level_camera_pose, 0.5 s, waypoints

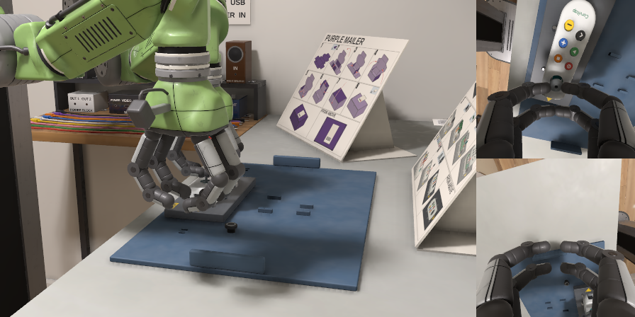R -61 222 632, 0 100 0, -90 0 45, 13, tips 19 -15 131, 18 14 130, -18 14 130, -18 -14 130. L -55 263 895, 0 100 0, 100 0 0, 13, tips 19 15 131, 18 -14 131, -18 -6 128, -18 6 128. Base. Camera 331, 0 25 97, 100 1 0
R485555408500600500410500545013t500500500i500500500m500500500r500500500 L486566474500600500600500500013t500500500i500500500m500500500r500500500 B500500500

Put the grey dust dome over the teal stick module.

L486568474500600500600500500000t500493496i500510495m500503498r500497498
